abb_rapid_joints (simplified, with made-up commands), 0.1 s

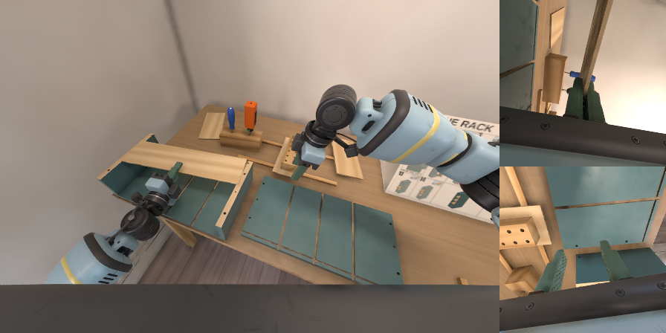R joints 103 38 -76 105 85 -89 -13, 499 -139 176, 4 17 -98, -98 22 0, 50. L joints 27 41 -29 113 -50 -24 -4, 555 246 119, 98 -22 0, 0 -1 100, 3. Torso joints 419. Base. Head 0 50. Camera 184 0 563, 64 0 -77, 0 -100 0
T_ROB_R: MoveAbsJ [102.7,38.4,-75.6,104.6,84.5,-88.9,-12.7], v10, fine, tool0;
T_ROB_R: g_MoveTo 49.5;
T_ROB_L: MoveAbsJ [27.3,41.3,-29.1,113.3,-50.1,-23.9,-4.2], v10, fine, tool0;
T_ROB_L: g_MoveTo 3.3;
Set_torso [419.3];
Set_base [0.0,0.0,0.0];
Set_head [0.0,50.0];

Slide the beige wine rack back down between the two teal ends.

T_ROB_R: MoveAbsJ [102.8,38.3,-75.6,104.4,84.5,-88.9,-12.8], v10, fine, tool0;
T_ROB_R: g_MoveTo 50.1;
T_ROB_L: MoveAbsJ [27.8,42.0,-29.9,113.3,-49.0,-24.6,-4.9], v50, fine, tool0;
T_ROB_L: g_MoveTo 0.5;
Set_base [-0.1,-0.1,0.0];
